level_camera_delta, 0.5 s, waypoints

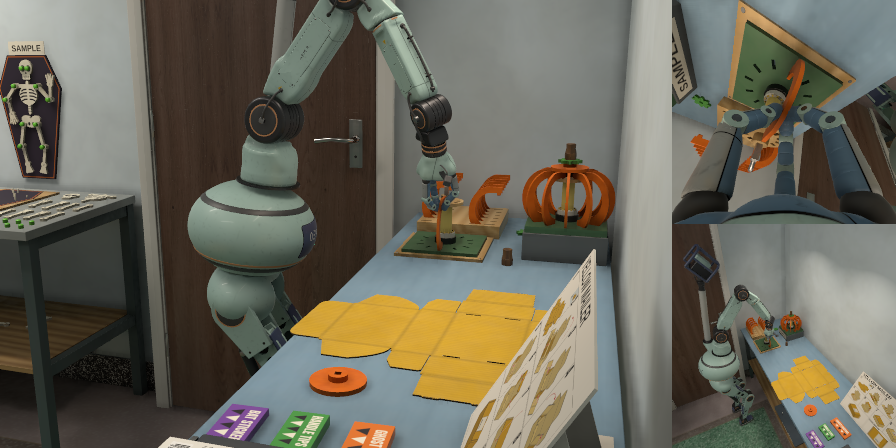R 255 396 1819, 14 94 31, -94 3 34, 2, tips 0 -10 146, 6 6 144, -5 6 144. Base. Camera 1307, 0 24 97, 100 1 0

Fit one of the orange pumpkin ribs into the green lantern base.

R498491497500500500515t500490500i506503501m492503502 B500500500
